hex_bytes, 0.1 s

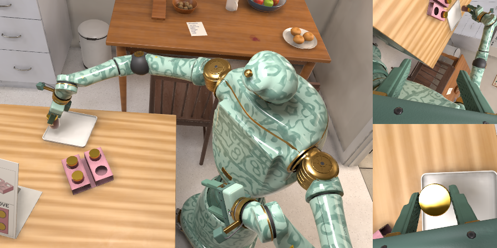R -434 1100 913, -43 90 -2, -3 1 100, 43. L 153 801 427, -48 64 60, -32 -76 56, 70. Base. Camera 1225, 9 76 64, 99 -11 0

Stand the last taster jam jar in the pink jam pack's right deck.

7667377858287FD7B0B308008008008008008005CA800800800
